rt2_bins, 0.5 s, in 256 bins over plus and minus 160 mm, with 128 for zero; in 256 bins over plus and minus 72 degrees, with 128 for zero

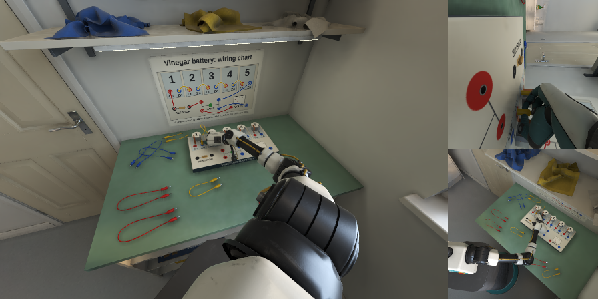R 534 -531 896, 71 -37 -60, 57 81 17, 0, tips 13 36 106, 19 56 108, 7 45 63, -10 43 55, -22 42 51. Base. Head -50 45. Camera 47 -67 1504, 44 -54 -71, -77 -64 1

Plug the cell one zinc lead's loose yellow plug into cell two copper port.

0 128 128 135 128 128 128 255 126 113 140 125 144 138 128 128 132 128 126 132 128 126 130 128 128 128 128 128
